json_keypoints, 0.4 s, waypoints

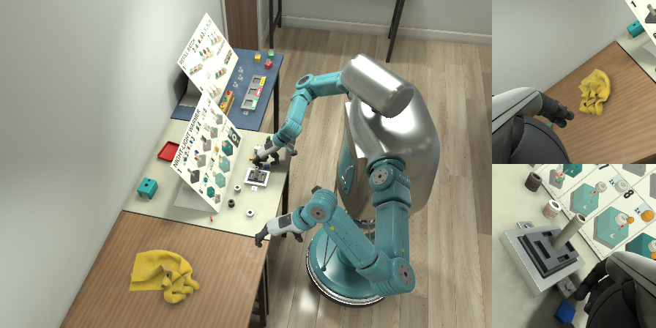R 432 -138 5, -1 0 -100, 100 7 -1, 19, tips 16 23 106, 17 70 108, 6 43 75. L 409 402 321, 0 0 -100, -100 0 0, 96, tips 15 12 123, 21 -106 124, 4 -106 125. Base. Camera 454 1012 1419, 4 -64 -77, -100 1 -6
{"right": {"points": [433.1, -138.4, 124.8, 412.9, -139.3, 4.9, 451.6, -136.7, 4.6], "thumb": [16.5, 22.8, 106.1], "index": [17.0, 70.0, 108.0], "middle": [5.9, 43.3, 74.6]}, "left": {"points": [409.4, 401.8, 440.9, 351.4, 401.8, 320.9, 467.4, 401.8, 320.9], "thumb": [15.2, 12.0, 123.1], "index": [21.2, -105.7, 124.2], "middle": [4.1, -106.2, 125.3]}, "base": [0.0, 0.0, 0.000]}

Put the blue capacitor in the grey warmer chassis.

{"right": {"points": [433.6, -138.0, 118.3, 413.9, -139.1, -1.6, 452.1, -136.4, -1.8], "thumb": [16.5, 22.3, 106.1], "index": [17.0, 70.2, 108.1], "middle": [6.4, 43.4, 74.9]}, "left": {"points": [409.5, 402.0, 440.8, 351.4, 401.9, 320.8, 467.4, 402.0, 320.7]}, "base": [0.0, 0.2, 0.000]}
